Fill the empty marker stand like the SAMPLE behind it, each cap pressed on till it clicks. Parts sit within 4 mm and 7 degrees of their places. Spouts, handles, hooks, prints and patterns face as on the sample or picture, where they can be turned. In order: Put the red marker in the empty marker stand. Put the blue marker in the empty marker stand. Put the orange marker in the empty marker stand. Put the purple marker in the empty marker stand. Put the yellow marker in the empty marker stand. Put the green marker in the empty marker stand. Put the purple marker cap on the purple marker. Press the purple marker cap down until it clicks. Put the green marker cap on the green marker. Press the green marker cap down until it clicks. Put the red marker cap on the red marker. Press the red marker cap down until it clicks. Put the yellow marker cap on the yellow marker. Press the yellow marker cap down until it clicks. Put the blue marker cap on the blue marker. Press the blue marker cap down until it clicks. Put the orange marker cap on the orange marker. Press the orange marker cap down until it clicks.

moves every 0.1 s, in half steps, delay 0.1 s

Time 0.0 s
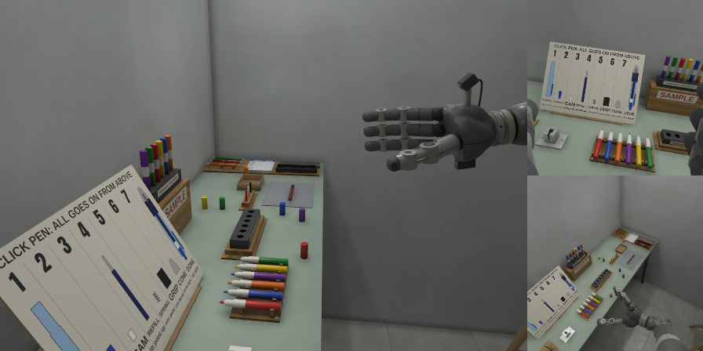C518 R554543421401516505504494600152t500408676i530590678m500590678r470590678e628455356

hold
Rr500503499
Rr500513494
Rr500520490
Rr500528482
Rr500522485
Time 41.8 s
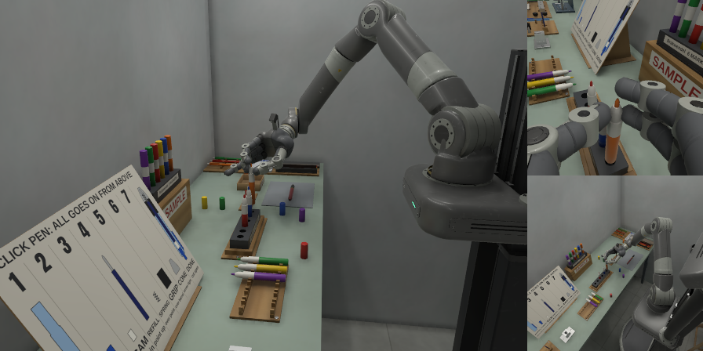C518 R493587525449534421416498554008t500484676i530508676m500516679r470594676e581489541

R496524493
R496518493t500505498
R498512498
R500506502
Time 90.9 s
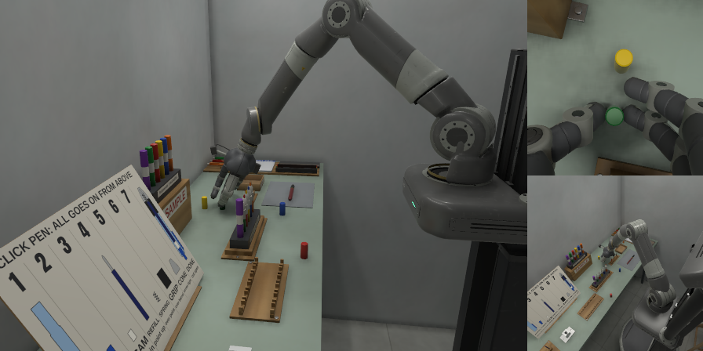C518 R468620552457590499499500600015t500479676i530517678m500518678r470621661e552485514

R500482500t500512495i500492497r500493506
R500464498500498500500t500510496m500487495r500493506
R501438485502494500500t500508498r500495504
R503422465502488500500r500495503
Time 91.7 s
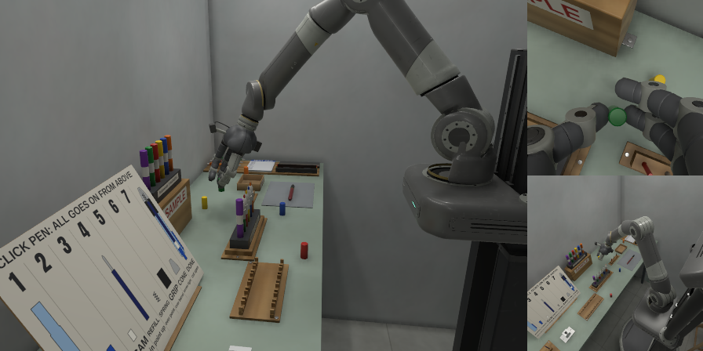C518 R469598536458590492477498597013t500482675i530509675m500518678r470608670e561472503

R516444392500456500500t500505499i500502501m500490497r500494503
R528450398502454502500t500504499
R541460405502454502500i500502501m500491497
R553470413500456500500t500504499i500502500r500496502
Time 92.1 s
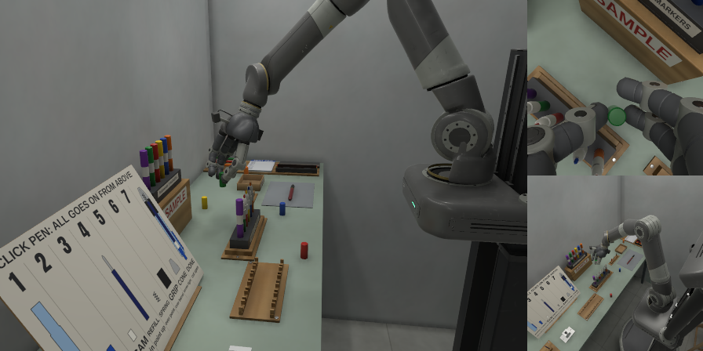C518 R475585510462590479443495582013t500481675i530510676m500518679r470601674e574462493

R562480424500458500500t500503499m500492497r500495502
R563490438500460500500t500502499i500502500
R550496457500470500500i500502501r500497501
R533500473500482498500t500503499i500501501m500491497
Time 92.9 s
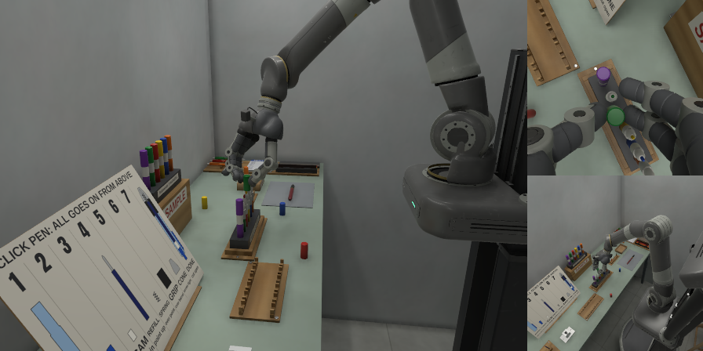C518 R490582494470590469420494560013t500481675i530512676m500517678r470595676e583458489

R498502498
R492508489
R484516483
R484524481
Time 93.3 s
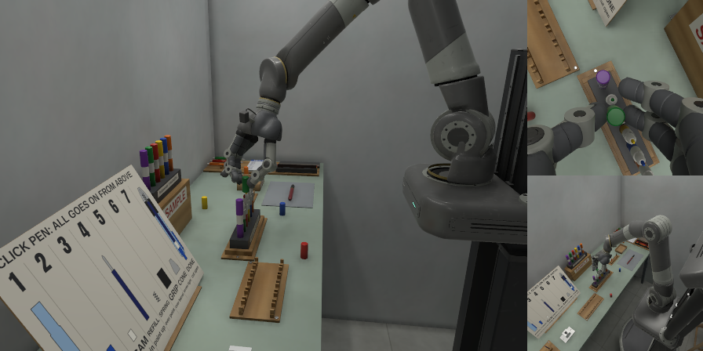C518 R489583493470590469420494560013t500481675i530512676m500517678r470595676e582458489

R489530486
R494534493
R500534498
R500526500
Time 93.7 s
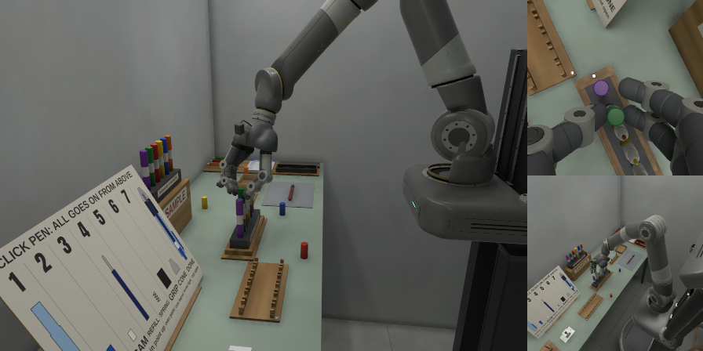C518 R487590490470590469420494559013t500481675i530512676m500517678r470595676e577460491

R500518500
hold
R502504500
hold
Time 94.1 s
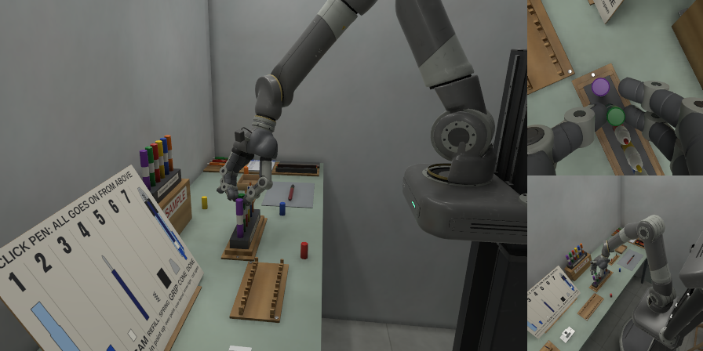C518 R487593490470590469420494560013t500481675i530512676m500517678r470595676e575462492

R500500500
Rt500503499m500493498
Rt500501500m500498499
R500500500500498500500t500499500i500501500m500501500
Rt500498500i500503500m500502500
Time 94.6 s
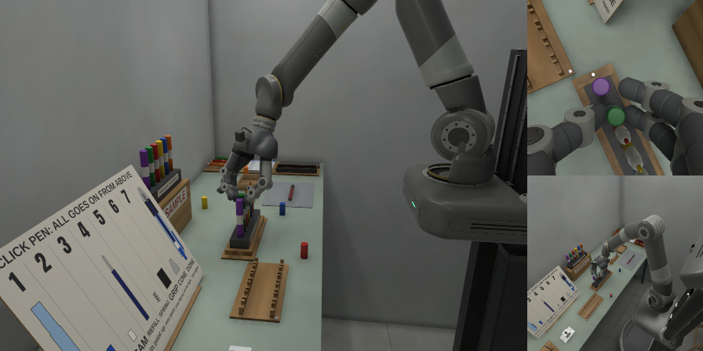C518 R487593490470590469420494559015t500480675i530512676m500518679r470595676e575462492

R500500500500498500500t500496500i500504500m500503500
Rt500495500i500505500m500504500
R500498500500498500500t500492500i500510501m500507499r500514493
R500486500500500500500t500494500i500510501r500520489
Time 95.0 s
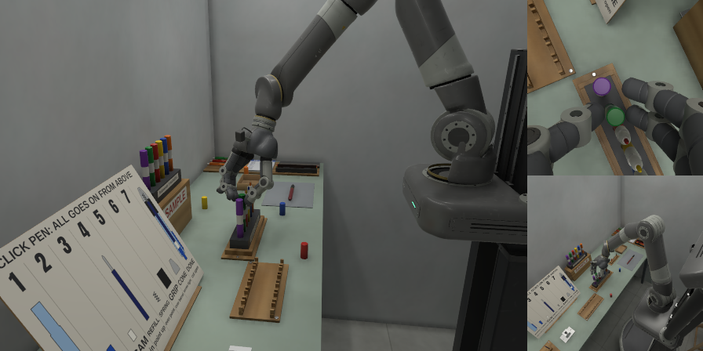C518 R487593490471590469419494558022t500476676i530516676m500522679r470595676e575462493

R498474502i500508501r500517490
R489464506497502496500i500505501r500515489
R479464515494504491500r500512491
R474482520491502488500
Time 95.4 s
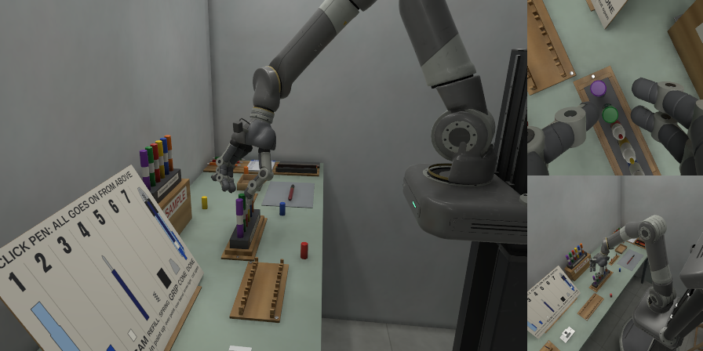C518 R485586492473591467420497560032t500471676i530526678m500527678r470619661e576461491

R474500520492500489500r500505496
R484510513494500493500r500502498
R495514503
R502520498
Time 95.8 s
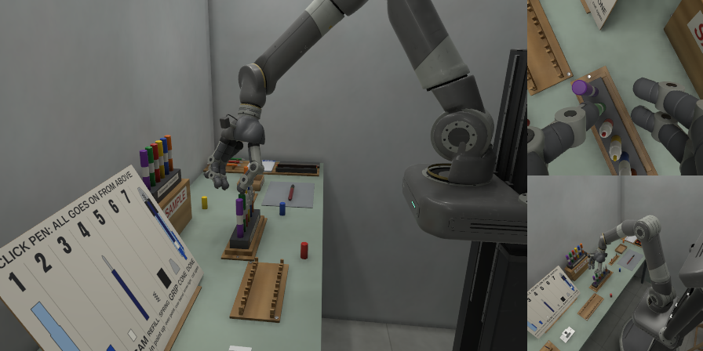C518 R481587495478590463420505560032t500471676i530526678m500527678r470624658e571464495

R504528497
R504536499t500499501
R504542499
R502542500t500496503
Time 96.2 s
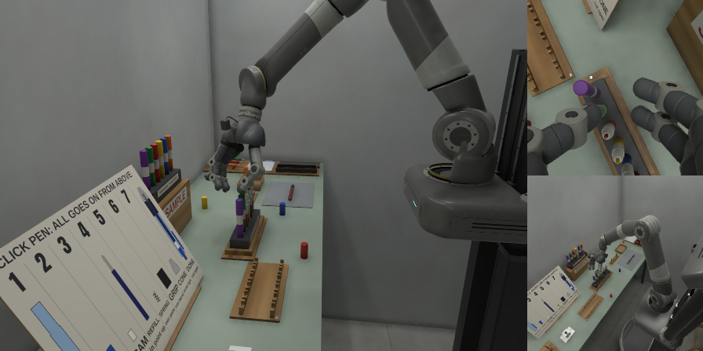C518 R482588494478590462420506560028t500475673i530526678m500527678r470624657e569465496

Rt500494504
Rt500493505
Rt500492506
R500538500t500485506i500506500m500505500
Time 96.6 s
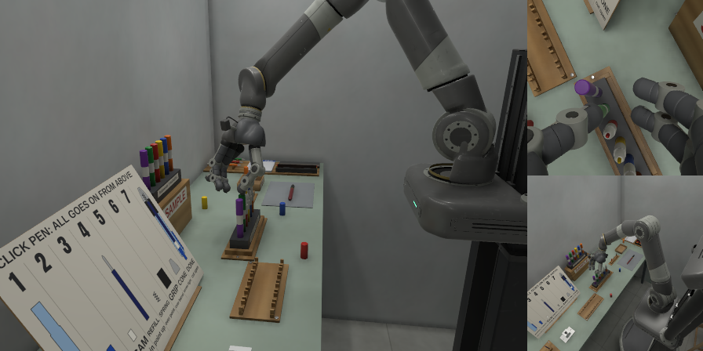C518 R482588494479590461420508560028t500475673i530526678m500527678r470624657e569465496

R498524500t500483506i500507500m500506500
R500506498t500483505
R512476489507504503500t500486503
R533450481510510500500t500490502
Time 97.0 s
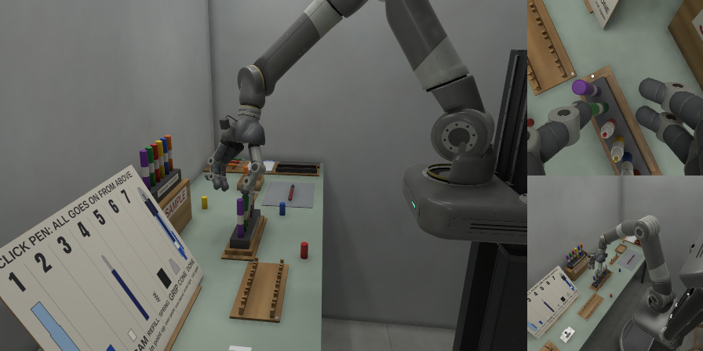C518 R482587495480590462420508560047t500461678i530532678m500532678r470624657e570465496

R568456463514522491500t500501499
R596490451517532482500t500507497
R600526450518536480500t500508497
R593548456520538477500t500506498
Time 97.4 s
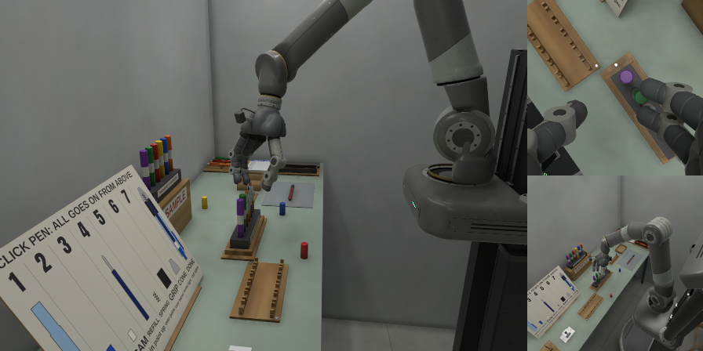C518 R498582486482595475434507575049t500460677i530533678m500533678r470624657e584457483

R580568461519538475500
R568580465517536476500
R561586469518534478500
R557580472516534480500
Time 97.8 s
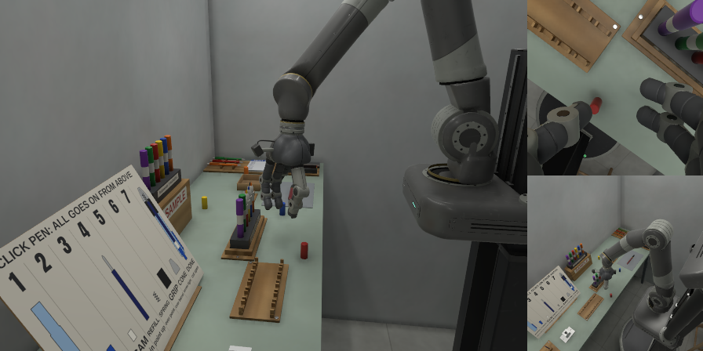C518 R515598478495600492459505591045t500464676i530533678m500533678r470624657e587455476

R546564476513528483500
R529542484510518488500
R517522492505510495500
R507508496
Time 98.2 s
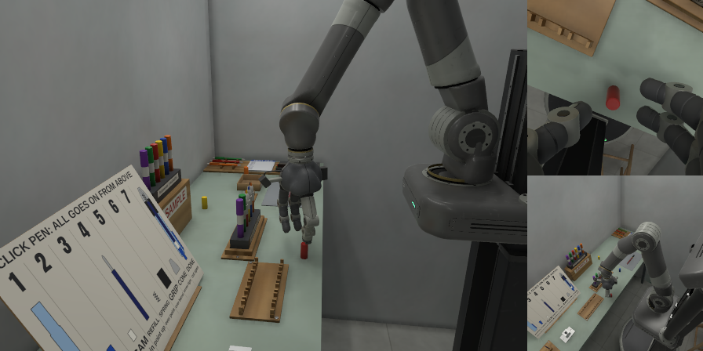C518 R524610474505600501477500597045t500464676i530533678m500533678r470624657e576459473

hold
hold
hold
hold
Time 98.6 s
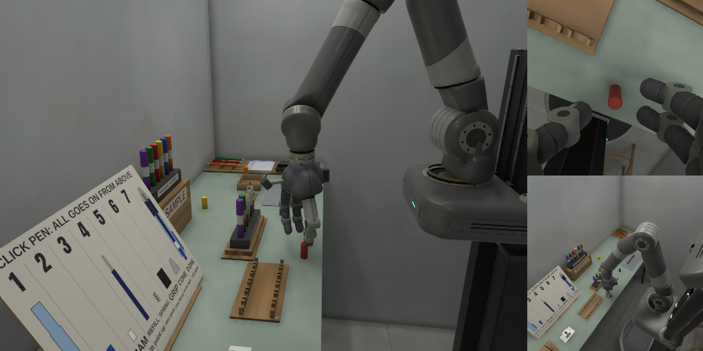C518 R525610474505600501477500597045t500464676i530533678m500533678r470624657e576459472

hold
hold
R502524502t500504500i500496500m500497500
R505546503t500512500i500488500m500489500
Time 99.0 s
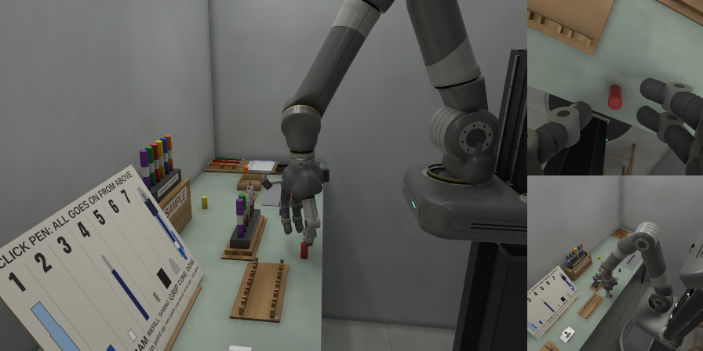C518 R525611474505600501477500597045t500464676i530533678m500533678r470624657e576459472

R503546504t500512500m500489500
R500532502t500512500i500488500m500489500
R502516500500500500500t500502500i500498500m500499500
Rt500508497i500494498m500494498r500496504
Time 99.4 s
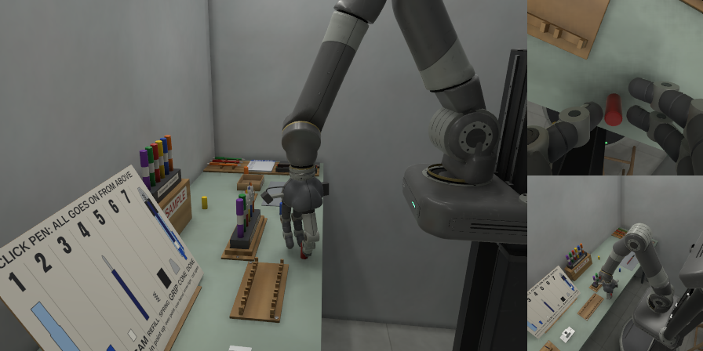C518 R525620474505600501477500597021t500476676i530520678m500521678r470624657e568463472

R500500500t500505500i500496500m500496500r500501500
hold
Rt500499501i500501501m500501501r500501499
Rt500506497i500496498m500495498r500498502
R500492500t500512494i500492496m500490496r500494505
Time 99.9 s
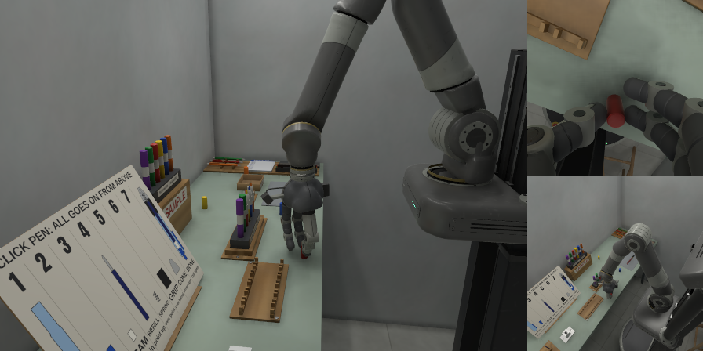C518 R525620474505600501477500597016t500480676i530517678m500519678r470624658e567463472

R500476500m500491496r500491507
R497452505500498500500t500511496i500493498m500489496r500491507
R492428512502494500500m500487495r500492506
R479414527502482500500t500510497m500485495r500492505
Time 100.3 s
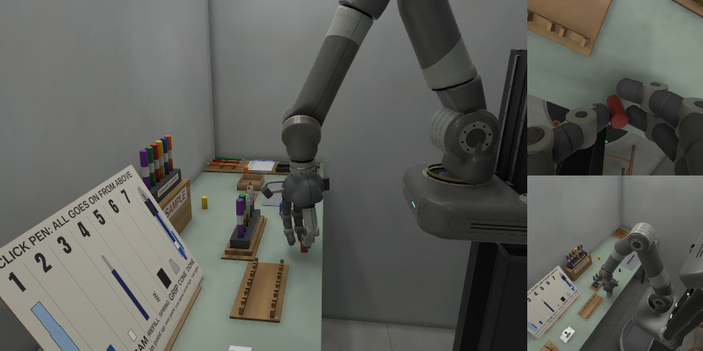C518 R525614474505600501477500597013t500484674i530509674m500520678r470615665e572460472

R462412545502468502500i500498500r500492505
R449416560502462502500t500509497i500499500m500486495r500493504
R442420563504458501500t500508497m500487496r500492504
R433432561504456501500t500506498i500502501m500489497r500493504
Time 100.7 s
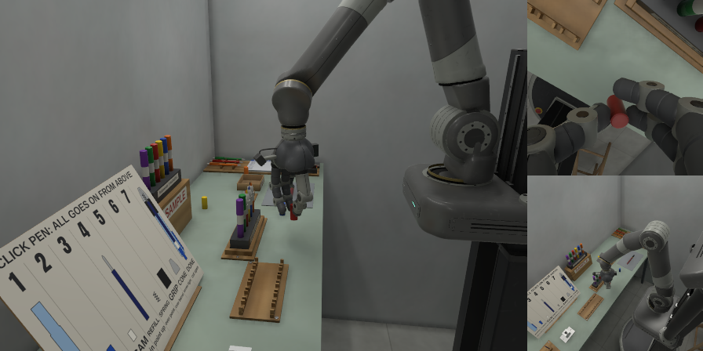C518 R516593485503600504454498589013t500484674i530506674m500520678r470605671e586455475

R426448556504458501500t500505499i500503501r500493503
R421464551504460501500t500504499m500490497r500494503
R419478544504464501500i500502501
R431490531502472502500t500504499i500502501m500491497r500497501
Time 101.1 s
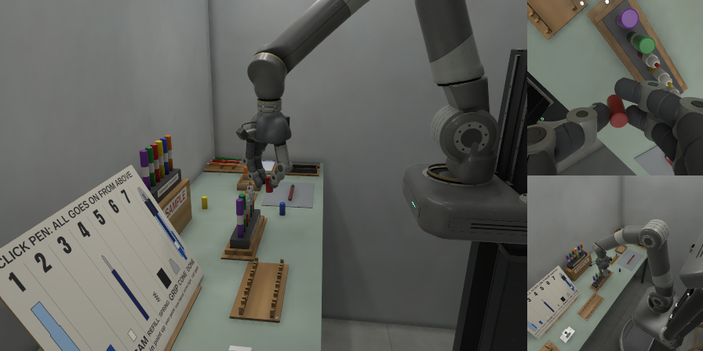C518 R502583496500600507431495572013t500483675i530509675m500520678r470597675e581457477

R451498519502480502500i500502501
R473500510500488502500t500503499i500502501m500492498
R491500504500496502500t500503499i500502501m500493498
Rt500502499r500501500
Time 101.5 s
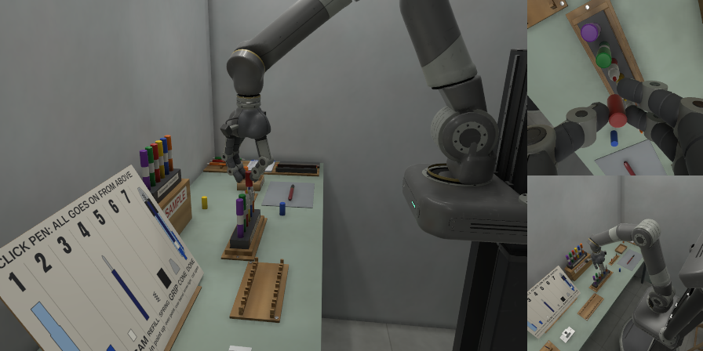C518 R491582501499600508420495560014t500482675i530510676m500519678r470594676e574460480

Ri500502501r500503499
Rm500494498r500505498
R499504494m500494498r500505497
R492510483r500505497
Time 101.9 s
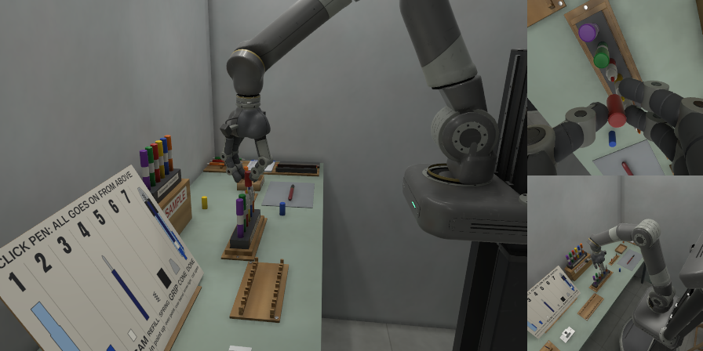C518 R490582501498600508420494559014t500481675i530512677m500519678r470597675e574460480

R489520478r500504498
R490530482
R494534489
R497534496
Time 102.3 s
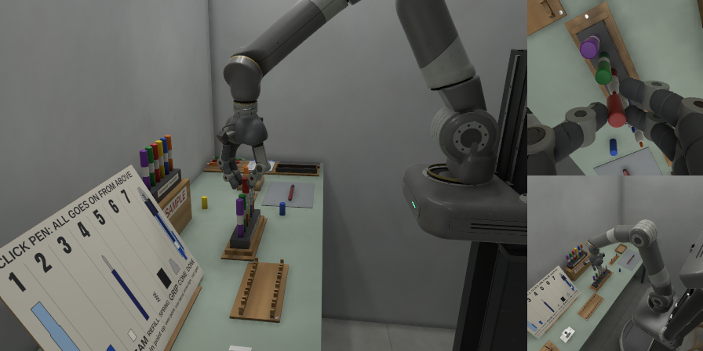C518 R488587497498600508420494560014t500481675i530513677m500519678r470603672e569462479

R500530500
R500522500
R502514500
hold
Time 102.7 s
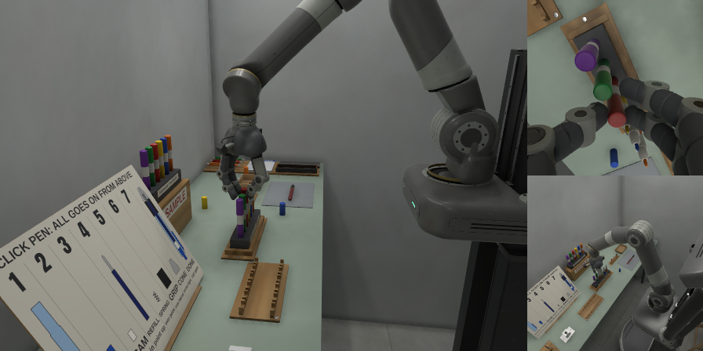C518 R488592497498600508420494560014t500481675i530513677m500519678r470603672e567463479

hold
hold
Rt500502500m500495499
R500500500500502500500t500501500m500498500
Rt500499500i500501500m500501500
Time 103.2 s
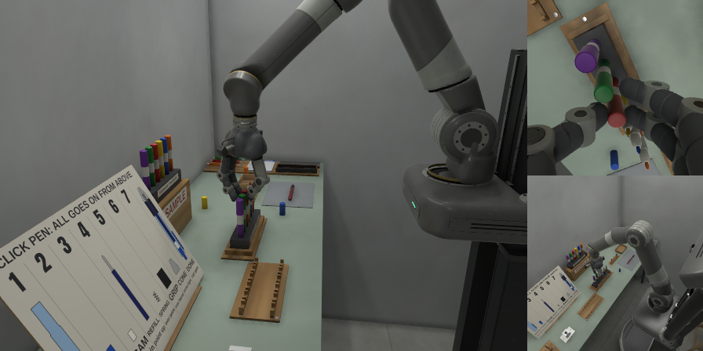C518 R488593497498600508420494560014t500481676i530513677m500519678r470603672e567463479

R500500500500502500500t500498500i500503500m500502500
R500500500500502500500t500496500i500504500m500504500
R500498500500502500500t500495500i500505500m500504500
R500486500t500492500i500511501m500507500r500511494
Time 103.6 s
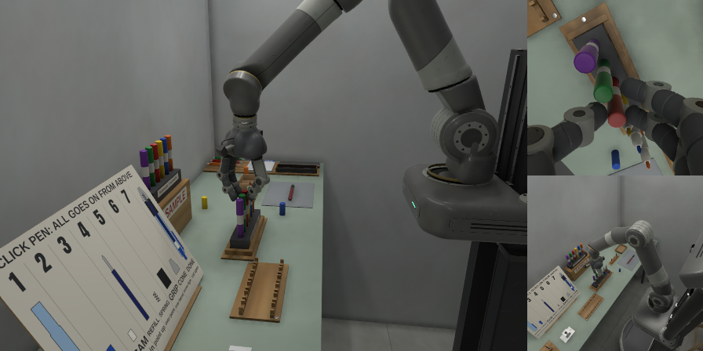C518 R488593497498600508421494561018t500479676i530515677m500521678r470603672e567463479

R498472502500498500500m500504500r500515490
R488464509497496496500r500515490
R479466517494496491500r500506495
R470482523491498488500i500502500r500505496e469520527
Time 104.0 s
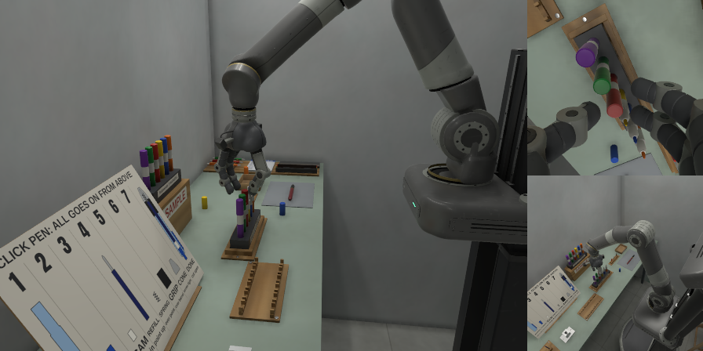C518 R487588498499600507420495560031t500472676i530525678m500526679r470614666e568463479

R472500520491500488500r500505496
R482510514
R495514503498500498500r500505496
R502520498r500505495
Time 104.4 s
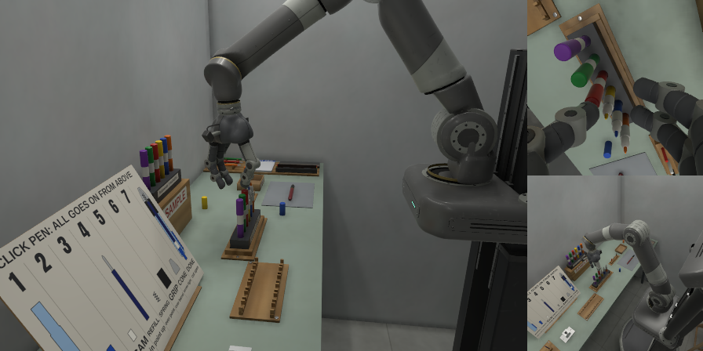C518 R482586502507600502420504560031t500471676i530527678m500526679r470619662e561467484

R502526498
R504532499r500504496
R504538499
R504540501t500497502
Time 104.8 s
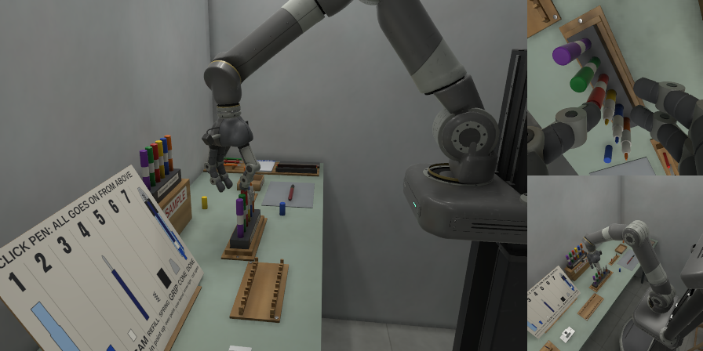C518 R482588501507600500420505559029t500474674i530527678m500526679r470620661e560468485

Rt500495504
Rt500493505
Rr500505496
Rt500492506
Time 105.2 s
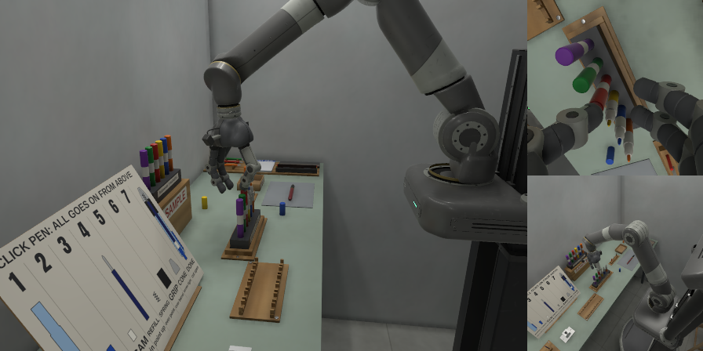C518 R483588501508600499420507559028t500475673i530527678m500526679r470621660e559468485

Rt500492506
R500534502t500486505i500505500m500505499r500501499
R501520504t500483505i500506500m500507500
R500500508507502505500t500483504m500506500
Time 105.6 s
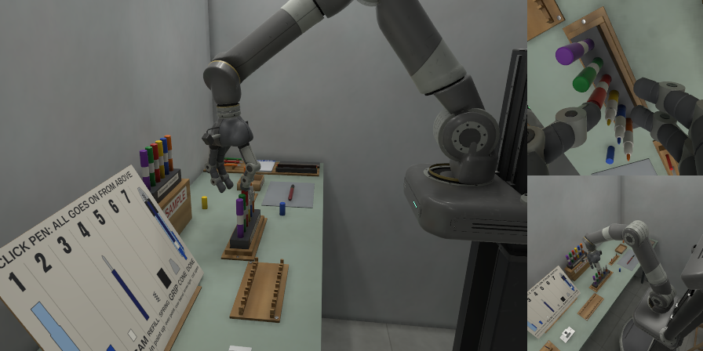C518 R482588501508600499420507559031t500472675i530527678m500527678r470625657e559469485

R497474525506510509500t500486503i500503500
R495452546501520514500t500491501
R492460577498536519500t500504498
R488490599495548524500t500508497
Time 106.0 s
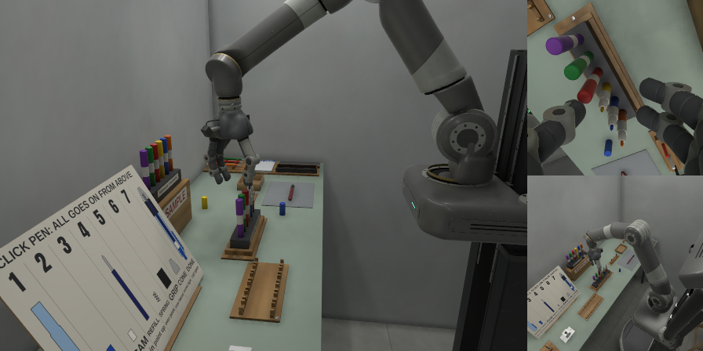C518 R481583506503600500425503566053t500456679i530533678m500532678r470625657e563466486

R476518601493552524500
R466534593493552526500t500505498
R452552584495552526500
R443566577495554526500
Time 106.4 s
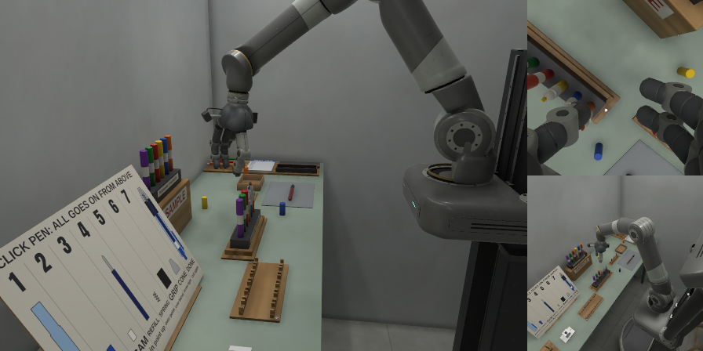C518 R476585527485599497455496589046t500463676i530533678m500533678r470625657e564467493

R436576573493554526500t500501500
R437576568493552526500
R439572562495550526500
R446564552497544523500
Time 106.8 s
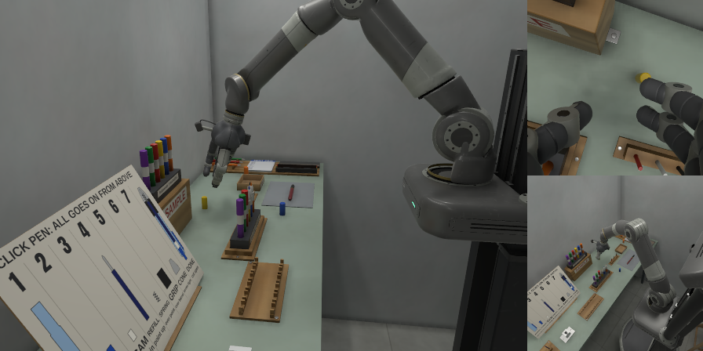C518 R463600544468595502495496600045t500464676i530533678m500533678r470625657e554477502

R461546537497532517500
R474528524499520513500
R488514511
hold
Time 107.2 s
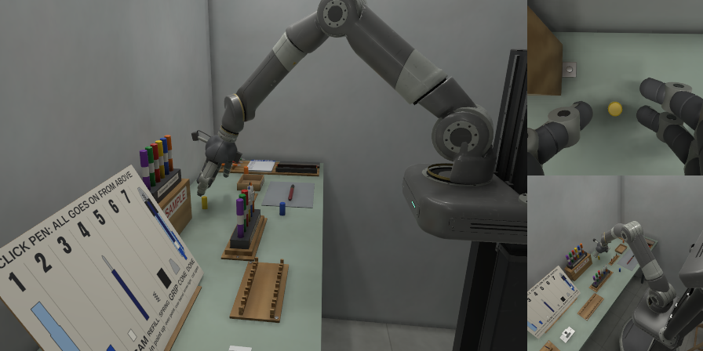C518 R454610554458590509521500598045t500465676i530533678m500533678r470625657e548485507

hold
hold
hold
hold
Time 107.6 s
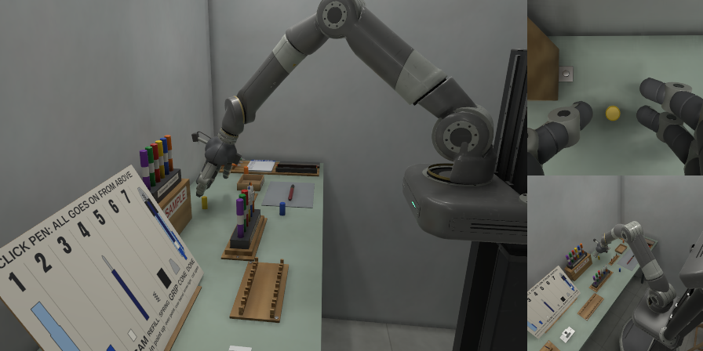C518 R453611554457590509521500598045t500465676i530533678m500533678r470625657e548486507

hold
R500524498t500508500i500492500m500492500
R500548498t500512500i500488500m500487500
R500548498t500512500i500488500m500487500
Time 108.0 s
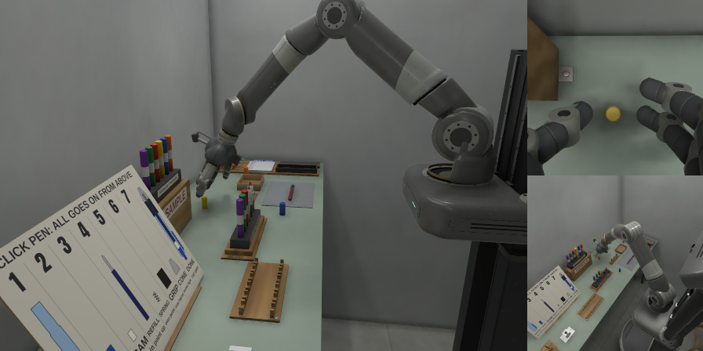C518 R453612554457590509521500598043t500466676i530532678m500532678r470625657e547487508

R500530498t500512500i500489500m500493500
R502516500t500505499i500495499m500496499r500498502
Rt500503500i500497500m500496500r500499500
Rt500504499i500496499m500496499r500499501
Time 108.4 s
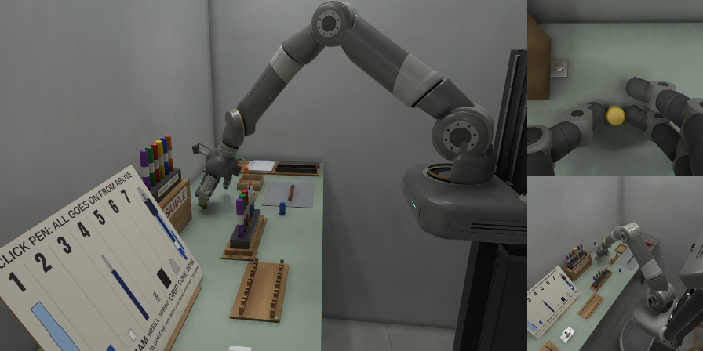C518 R453620553457590509521500598017t500479676i530518678m500519678r470624657e545491510

Rt500509497i500493498m500492498r500497503
R500496500t500514495i500489496m500489496r500495504
R500482500t500511496i500493497m500490496r500491507
R502464498i500496499m500489496
